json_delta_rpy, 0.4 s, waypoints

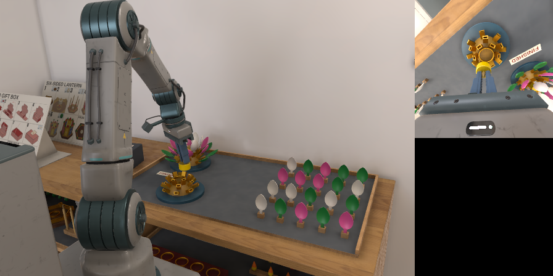R 502 133 127, 16 -9 -98, 46 89 0, 8. Base. Camera -364 -496 568, 80 50 -33, 51 -86 -5

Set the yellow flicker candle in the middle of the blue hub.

{"arm": {"position": {"x": -9.2, "y": 20.7, "z": -11.8}, "rotation": {"roll": 0.0, "pitch": -0.1, "yaw": -0.7}, "grip": 0.06}}
